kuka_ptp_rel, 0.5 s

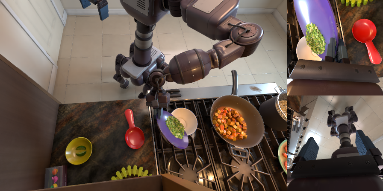R joints 104 32 -55 98 -72 107 -87, 456 54 428, 0 0 -100, 0 -100 0, 94. L joints 75 92 -89 117 41 -73 -104, 561 501 189, 50 55 -67, 41 -83 -37, 7. Torso joints 287. Camera 777 537 809, -36 -22 -91, -63 77 6

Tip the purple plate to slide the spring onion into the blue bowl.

L: PTP_REL {A1 -5.31, A2 8.61, A3 1.09, A4 8.35, A5 -15.27, A6 7.38, A7 18.04}
L: GRIP(0.0)
